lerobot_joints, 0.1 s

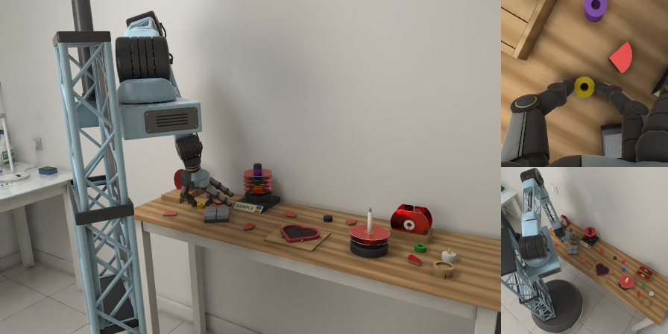R joints -77 72 -18 129 -13 -44 118, 329 406 826, 23 32 -92, 84 -53 3, 32, tips 0 -29 176, 30 124 157, 0 27 178, -30 125 157. Torso joints 756. Camera -195 -1181 1403, 42 87 -25, 90 -44 -3
{"j1.pos": -77.2, "j2.pos": 72.3, "j3.pos": -17.7, "j4.pos": 129.1, "j5.pos": -12.8, "j6.pos": -43.5, "j7.pos": 118.0, "grip.pos": 21, "thumb_x.pos": 0.0, "thumb_y.pos": -29.0, "thumb_z.pos": 175.6, "index_x.pos": 30.3, "index_y.pos": 124.4, "index_z.pos": 157.3, "middle_x.pos": 0.0, "middle_y.pos": 26.7, "middle_z.pos": 178.2, "ring_x.pos": -30.3, "ring_y.pos": 125.0, "ring_z.pos": 156.5, "t1.pos": 755.9}

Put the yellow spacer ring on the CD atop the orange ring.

{"j1.pos": -77.2, "j2.pos": 72.3, "j3.pos": -17.7, "j4.pos": 129.1, "j5.pos": -12.7, "j6.pos": -43.5, "j7.pos": 118.0, "grip.pos": 11, "thumb_x.pos": 0.0, "thumb_y.pos": -24.0, "thumb_z.pos": 174.6, "index_x.pos": 30.3, "index_y.pos": 120.4, "index_z.pos": 160.3, "middle_x.pos": 0.0, "middle_y.pos": 17.7, "middle_z.pos": 175.2, "ring_x.pos": -30.3, "ring_y.pos": 118.0, "ring_z.pos": 162.6, "t1.pos": 755.9}
